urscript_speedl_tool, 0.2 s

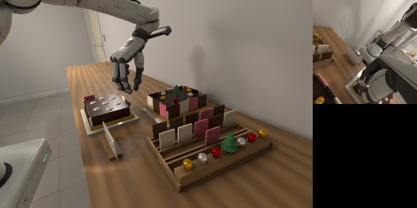R -112 184 591, -4 100 -4, -68 -5 -73, 19, tips 21 46 176, 33 86 178, 9 86 178, -14 57 90, -31 56 82. Camera 1121, -3 41 91, 100 6 0

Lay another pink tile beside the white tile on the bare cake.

speedl(in_tool([0.203, -0.002, 0.004, 0.05, 0.02, -0.69]), a=5)
rq_move(220)
set_thumb([0.000, 0.000, 0.000])
set_index([0.000, 0.000, 0.000])
set_middle([0.000, 0.000, 0.000])
set_ring([0.000, -0.003, 0.005])
set_little([0.003, 0.000, 0.009])
